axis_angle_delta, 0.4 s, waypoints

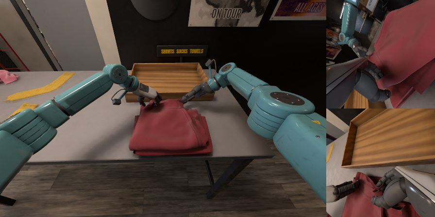R 651 -92 900, -48 83 -27, 63 11 -77, 28, tips 16 25 125, 21 68 125, 4 68 125. L 652 65 875, 34 2 -94, -5 100 0, 40, tips 15 -19 124, 21 -74 126, 4 -74 125. Base. Head 0 43. Camera 189 0 1277, 73 0 -68, 0 -100 0

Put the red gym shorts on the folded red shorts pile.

right position: 0.0 0.1 0.1; rotation: -0.26 -0.96 -0.12 0.7; gripper: 2.8; thumb: 0.0 -0.1 0.0; index: 0.0 0.1 0.0; middle: 0.0 0.0 0.0
left position: 0.0 0.0 -0.4; rotation: -0.14 -0.66 0.73 0.1; gripper: 3.8; thumb: 0.0 -0.3 0.0; index: 0.0 0.3 0.0; middle: 0.0 0.2 0.0
base: 0.0 0.1 0.0
head: -0.2 0.0
